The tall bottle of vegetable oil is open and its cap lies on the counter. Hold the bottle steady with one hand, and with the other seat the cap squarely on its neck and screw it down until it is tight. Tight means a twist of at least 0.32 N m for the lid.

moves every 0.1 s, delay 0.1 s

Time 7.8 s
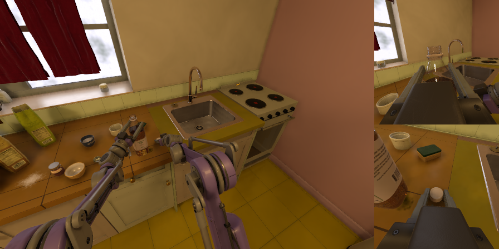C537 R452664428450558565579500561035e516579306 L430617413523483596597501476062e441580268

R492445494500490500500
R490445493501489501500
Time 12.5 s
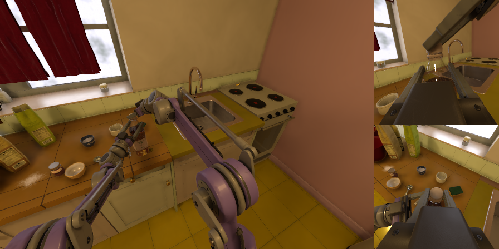C537 R427605409431557545554500584035e518567289 L430617413523483596597501476062e441580268

R501502502499519500500
R501502501499519500500
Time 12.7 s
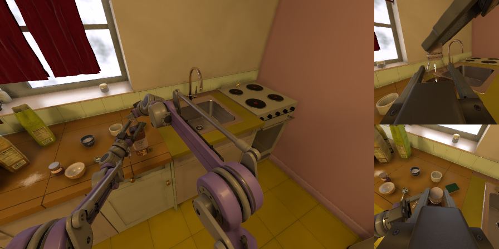C537 R427605409438557554565500576035e518566286 L430617413523483596597501476062e441580268

R501502501499519500500
R501502501499519500500
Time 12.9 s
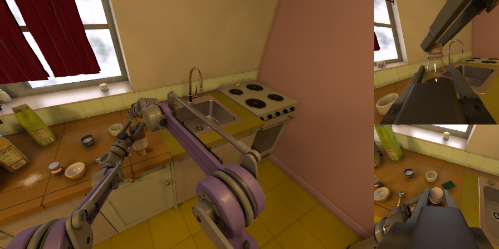C537 R427605410446557562575500566035e518565284 L430617413523483596597501476062e441580268

R501502501499519500500
R501502501499519500500
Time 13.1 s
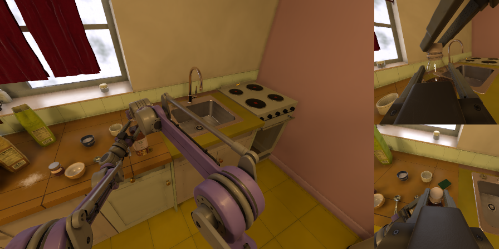C537 R427605410455557569584500554035e517565283 L430617413523483596597501476062e441580268

R501502501499520500500
R501502501499520500500
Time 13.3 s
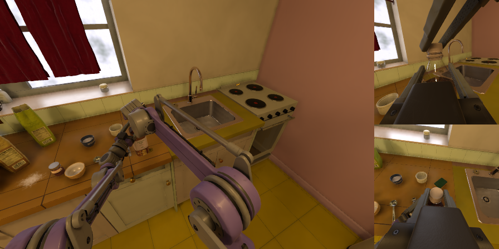C537 R428605410465557574591500542035e515565283 L430617413523483596597501476062e441580268

R501502501499520500500
R501502500499519500500
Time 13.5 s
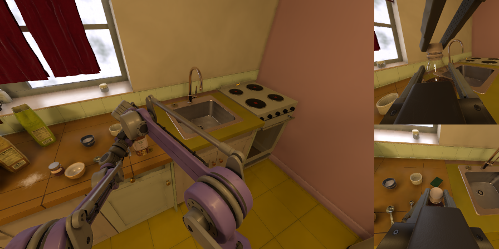C537 R428605410477557579596500529035e512567284 L430617413523483596597500477062e441580268

R501502500500519500500
R501502500500520500500
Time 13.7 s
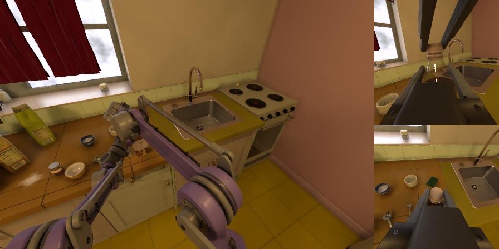C537 R428605410488557581599500515035e509569285 L430617413523483596597500476062e441580268

R501502500499520500500
R501502500499520500500
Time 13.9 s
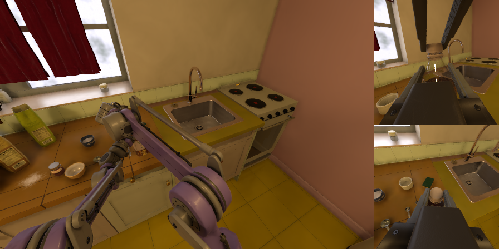C537 R429605410500557582600500501035e504572287 L430617413523483596597500476062e441580268

R501502500500519500500
R500502499500518501500
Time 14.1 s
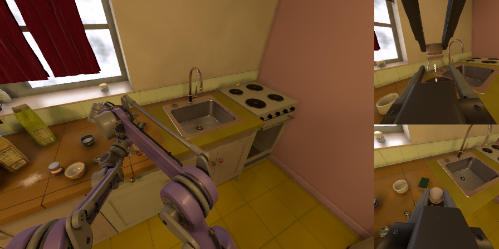C537 R429605410511557581599500486035e499576290 L430617413523483596597500477062e441580268

R500502499499512501500
hold
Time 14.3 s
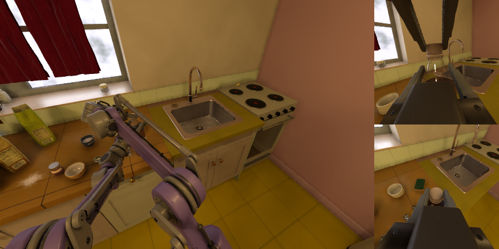C537 R429605410522557579596500474035e493582294 L430617413523483596597500477062e441580268

hold
R499502500500500500514
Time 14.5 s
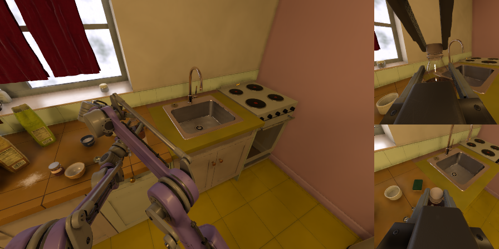C537 R429605410525557578595500469035e491584295 L430617413523483596597500477062e441580268

hold
hold
